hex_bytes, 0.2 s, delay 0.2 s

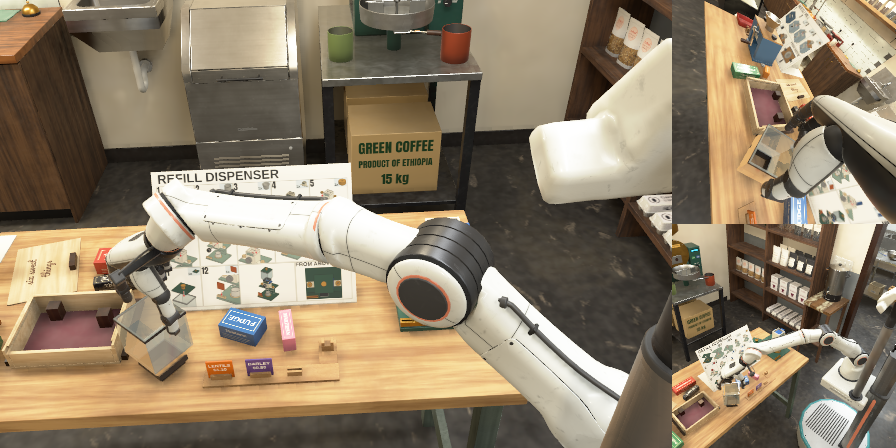R -365 782 785, 0 100 -1, -78 1 62, 77, tips 22 -1 176, 21 133 178, 9 61 106, -14 57 94, -30 56 84. Base. Camera 940, -2 61 80, 100 3 0

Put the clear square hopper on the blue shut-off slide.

7FD7FA831800800800700800800800800800800800800800800800800800800800800800800
